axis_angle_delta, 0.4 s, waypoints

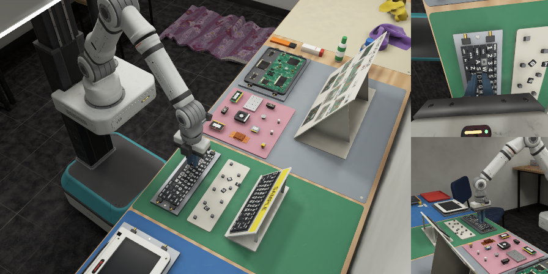R 581 -86 36, 0 -1 -100, 99 11 0, 12. Camera 1119 -731 1085, -40 54 -74, 80 60 -1

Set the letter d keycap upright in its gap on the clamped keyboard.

position: 0.0 -0.1 -0.6; rotation: 0.93 0.36 0.01 0.7; gripper: 0.9
